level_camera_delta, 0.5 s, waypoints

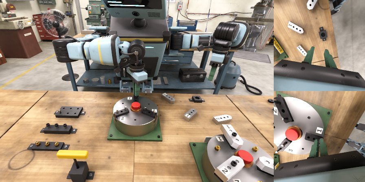R 3 373 567, 0 100 0, -48 0 88, 7. L 374 309 624, 0 100 0, 52 0 86, 34. Base. Camera 480, 1 54 84, 100 -2 0

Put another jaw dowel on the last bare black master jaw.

R500500500500500500510 L500500500 B500500500
